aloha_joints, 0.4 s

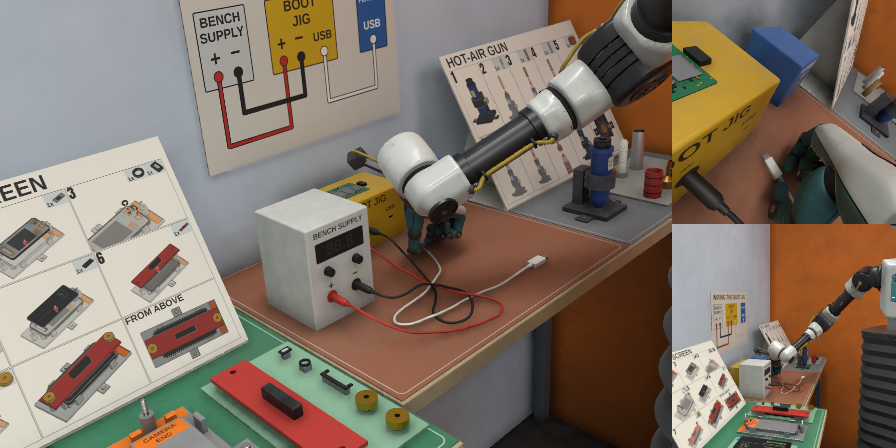R joints -22 48 83 20 -88 148, 165 -637 -3, 9 -13 -99, -80 -60 0, 5, tips 18 32 107, 18 61 108, 6 43 72, -10 41 62, -22 41 56. Torso joints 439. Base. Camera 561 348 514, -23 -89 -40, -95 28 -9
[-0.378, 0.842, 1.440, 0.357, -1.539, 2.581, 0.05, 0.018, 0.032, 0.107, 0.018, 0.061, 0.108, 0.006, 0.043, 0.072, -0.010, 0.041, 0.062, -0.022, 0.041, 0.056, 0.439, 0.000, 0.000, 0.000]

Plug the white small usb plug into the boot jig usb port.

[-0.250, 0.801, 1.352, 0.399, -1.670, 2.651, 0.05, 0.018, 0.032, 0.107, 0.018, 0.062, 0.108, 0.006, 0.044, 0.074, -0.010, 0.041, 0.064, -0.022, 0.041, 0.058, 0.439, 0.000, 0.000, 0.000]
